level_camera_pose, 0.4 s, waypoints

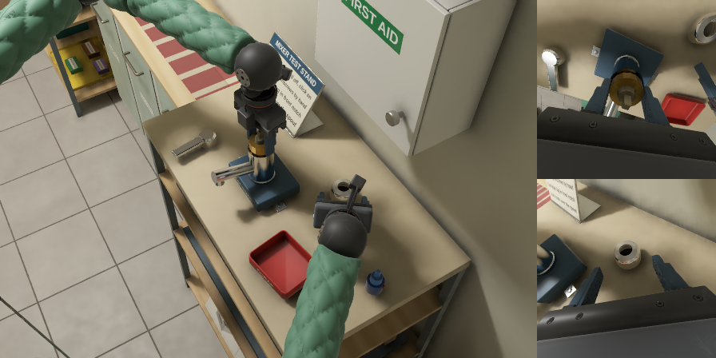R 144 1030 738, 11 57 81, 99 0 -14, 79. L -29 948 833, 0 100 0, 64 0 -77, 48. Base. Camera 1090, -1 79 61, 100 1 0
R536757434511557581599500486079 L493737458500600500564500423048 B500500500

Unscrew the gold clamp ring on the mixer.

L493737458500600500597500475038
